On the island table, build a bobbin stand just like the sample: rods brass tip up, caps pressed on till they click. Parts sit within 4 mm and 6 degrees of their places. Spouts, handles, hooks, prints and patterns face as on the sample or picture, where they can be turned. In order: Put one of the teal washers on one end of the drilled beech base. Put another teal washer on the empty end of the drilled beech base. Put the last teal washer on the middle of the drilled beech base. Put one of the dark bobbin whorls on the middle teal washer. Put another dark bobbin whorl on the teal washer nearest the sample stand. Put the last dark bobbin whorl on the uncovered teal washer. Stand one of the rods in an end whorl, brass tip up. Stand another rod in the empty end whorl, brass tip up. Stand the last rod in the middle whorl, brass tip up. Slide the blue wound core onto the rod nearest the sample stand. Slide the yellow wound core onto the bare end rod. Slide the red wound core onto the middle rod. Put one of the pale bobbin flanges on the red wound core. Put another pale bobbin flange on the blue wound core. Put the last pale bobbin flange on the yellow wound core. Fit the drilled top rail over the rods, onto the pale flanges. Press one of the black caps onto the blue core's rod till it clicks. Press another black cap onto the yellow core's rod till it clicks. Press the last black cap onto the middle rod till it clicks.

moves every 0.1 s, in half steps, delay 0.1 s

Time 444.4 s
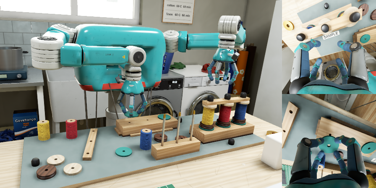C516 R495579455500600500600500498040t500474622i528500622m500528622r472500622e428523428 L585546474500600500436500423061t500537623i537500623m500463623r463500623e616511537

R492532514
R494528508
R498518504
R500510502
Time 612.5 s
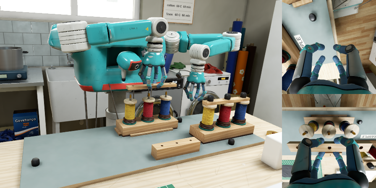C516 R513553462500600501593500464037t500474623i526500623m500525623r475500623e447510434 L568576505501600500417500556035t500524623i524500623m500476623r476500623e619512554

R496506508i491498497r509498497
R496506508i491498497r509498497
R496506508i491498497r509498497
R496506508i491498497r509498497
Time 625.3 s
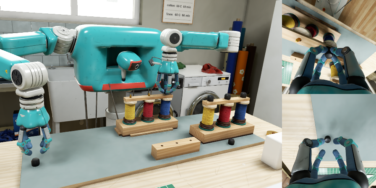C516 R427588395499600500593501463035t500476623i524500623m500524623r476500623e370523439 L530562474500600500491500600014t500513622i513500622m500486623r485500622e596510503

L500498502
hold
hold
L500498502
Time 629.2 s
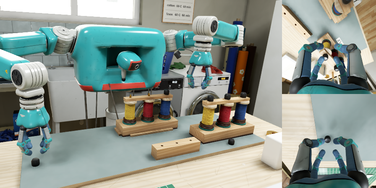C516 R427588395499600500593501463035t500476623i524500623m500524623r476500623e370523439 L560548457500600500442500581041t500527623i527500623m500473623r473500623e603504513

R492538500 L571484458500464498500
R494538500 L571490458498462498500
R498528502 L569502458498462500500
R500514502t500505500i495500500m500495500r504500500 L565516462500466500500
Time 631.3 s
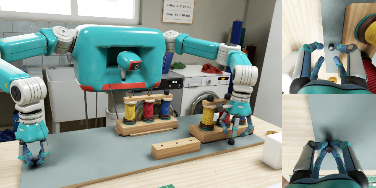C516 R425598395499600500593501463015t500487622i514500622m500515622r486500622e371528439 L592587438500600500407500537041t500527623i528500623m500473623r473500623e601524509

R514470514
R529464529
R545460543
R559458555
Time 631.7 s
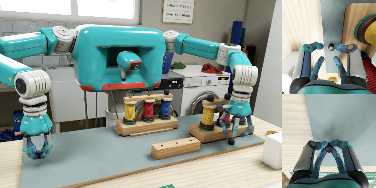C516 R429593398499600500593501463015t500487622i514500622m500515622r486500622e371526439 L592587438500600500407500537041t500527623i528500623m500473623r473500623e601524509

R568454564
R572452568
R572452568
R572454568e551486475
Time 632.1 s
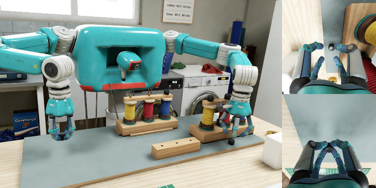C516 R443583411499600499593500463015t500487622i514500622m500515622r486500622e376524436 L592587438500600500407500537041t500527623i528500623m500473623r473500623e601524509

R572454568e555488475
R574452570
R574452570
R574452568
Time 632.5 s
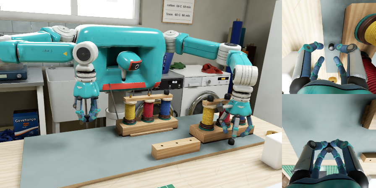C516 R460573426500600500593500463015t500487622i514500622m500515622r486500622e388522430 L592587438500600500407500537041t500527623i528500623m500473623r473500623e601524509

R572454568
R574454570500500500500
R572454568
R572454566
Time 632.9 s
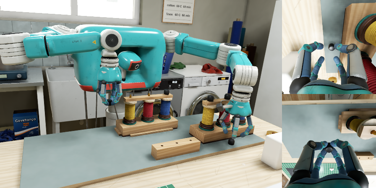C516 R477564441500600500593500463015t500487622i514500622m500515622r486500622e407519426 L592587438500600500407500537041t500527623i528500623m500473623r473500623e601524509

R563458560e580452504
R553466551e566448510 Le500494500
R535480535500500500500
R519492520
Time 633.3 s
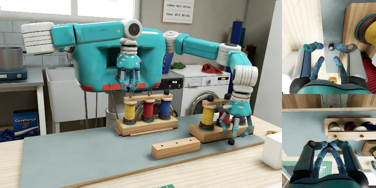C516 R491555454500600500593500463015t500487622i514500622m500515622r486500622e425510427 L592588438500600500407500537041t500527623i528500623m500473623r473500623e601524509

R508496510
hold
hold
R500498502
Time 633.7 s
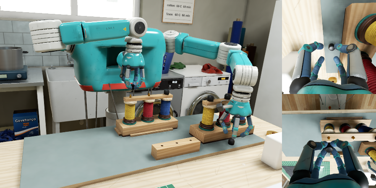C516 R494554456499600500593500463015t500487622i514500622m500515622r486500622e429509428 L592587438500600500407500537041t500527623i528500623m500473623r473500623e601524509

hold
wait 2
R498500502
R496504504
R496506506
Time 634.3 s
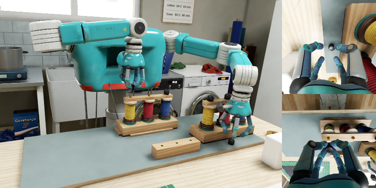C516 R494555457500600500593500463015t500487622i514500622m500515622r486500622e429510428 L592587438500600500407500537041t500527623i528500623m500473623r473500623e601524509

R496506506
R496508506
R496508506
R498508506
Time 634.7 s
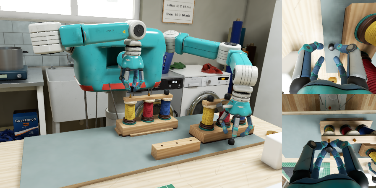C516 R493557457500600500593500463015t500487622i514500622m500515622r486500622e428511428 L592587438500600500407500537041t500527623i528500623m500473623r473500623e601524509

R498508504
R496508504
R496508504
R498508502
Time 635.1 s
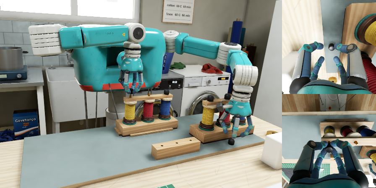C516 R493559458500600500593500463015t500487622i514500622m500515622r486500622e428512428 L592587438500600500407500537041t500527623i528500623m500473623r473500623e601524509

R500508502
R500508502
R500508502
R500508502
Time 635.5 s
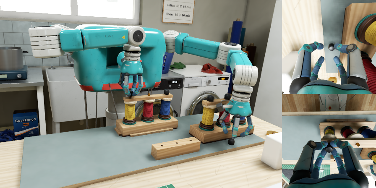C516 R493562458500600500593500463015t500487622i514500622m500515622r486500622e428514428 L592587438500600500407500537041t500527623i528500623m500473623r473500623e601524509

R500508502
R498508502
R500498502
hold
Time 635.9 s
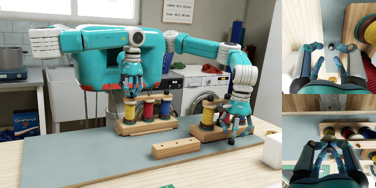C516 R493563458500600500593500463014t500487622i513500622m500514622r486500622e428515428 L592587438500600500407500537041t500527623i528500623m500473623r473500623e601524509

R498498500
hold
R498498502
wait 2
R500502502
R500506502
R498510502
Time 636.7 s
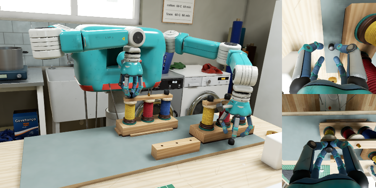C516 R493563458500600500593500463014t500487622i513500622m500514622r486500622e428515428 L592587438500600500407500537041t500527623i528500623m500473623r473500623e601524509

R498514502
R498518500
R498522500
R498526500
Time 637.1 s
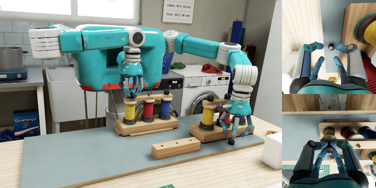C516 R493563458500600500593499463014t500487621i513500622m500514622r486500621e428515428 L592587438500600500407500537041t500527623i528500623m500473623r473500623e601524509

R496528500
R496532500
R496536500
R498498500500500500500
R498498500500500502500
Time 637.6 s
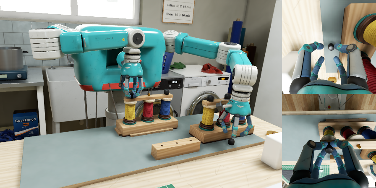C516 R493563458501600499593499463014t500487621i513500621m500514622r486500621e428515428 L592587438500600499407500537041t500527623i528500623m500473623r473500623e601524509

hold
hold
hold
R498502500
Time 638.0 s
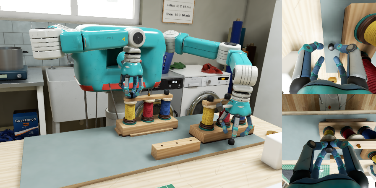C516 R493563458500600499593499463014t500487621i513500622m500514622r486500621e428515428 L592587438500600500407500537041t500527623i528500623m500473623r473500623e601524509

R496502502t500520487i471500479m500471479r528500480
R496500502500500502500t500506497i490500496m500490496r510500496
Rt500499500i501500500m500501500r499500500
R498498502t500498500i502500500m500502500r498500500
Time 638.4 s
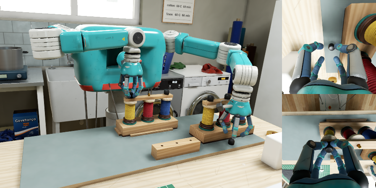C516 R493563458500600499593500463016t500486622i514500622m500515622r485500622e428515428 L592587438500600500407500537041t500527623i528500623m500473623r473500623e601524509

R498496502t500497500i503500500m500503500r497500500 L500500502
R498488500t500497500i503500500m500503500r497500500 L500510502
R494476498t500496500i504500500m500504500r496500500 L502522502
R476462491t500487500i514500500m500513500r487500500 L502534502
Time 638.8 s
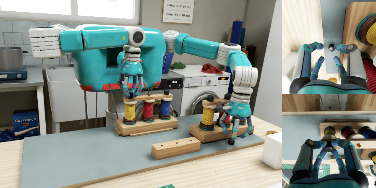C516 R493562458499600499593500463022t500483622i517500622m500518622r482500622e428514428 L592588438500600500407500537041t500527623i528500623m500473623r473500623e601524509

R454456483t500483501i518500501m500517501r483500501 L502538502
R431464472t500485501 L500528502
R415474466t500491501r490500501 L498516502t500495500i495500500m500504500r505500500
R409480462m500505500 L498506502
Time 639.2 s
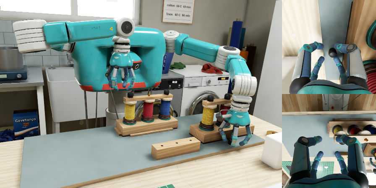C516 R483554454500600499593500463051t500467623i532500623m500532623r468500623e418510426 L593596438500600500407500537041t500527623i528500623m500473623r473500623e600528509

R407484460 Lt500495500m500504500
R407484460t500499500 Lt500495500i495500500m500504500r505500500
R411484464 Lt500495500i495500500m500504500r505500500
R425486468 Lt500495500i495500500m500504500r505500500
